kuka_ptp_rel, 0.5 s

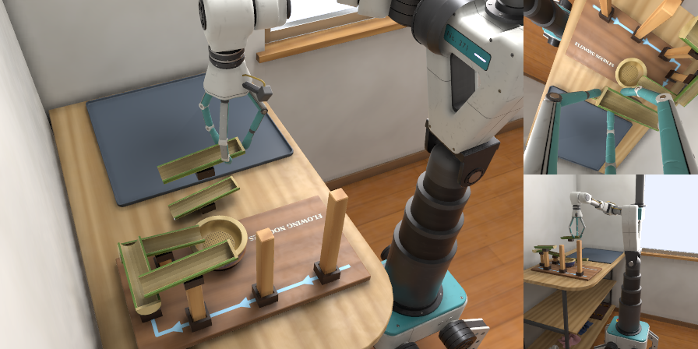R joints 95 43 -76 124 100 -102 84, 485 -122 1035, 1 -1 -100, 100 -3 1, 45, tips 0 -28 199, 25 14 200, -26 14 200. Torso joints 338. Base. Camera 731 590 1726, -28 -64 -71, -92 40 0

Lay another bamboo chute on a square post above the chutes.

PTP_REL {A1 5.13, A2 -14.70, A3 -1.87, A4 -4.21, A5 3.10, A6 2.28, A7 11.47}
GRIP(29.9)
SET_torso({t1 2.4})
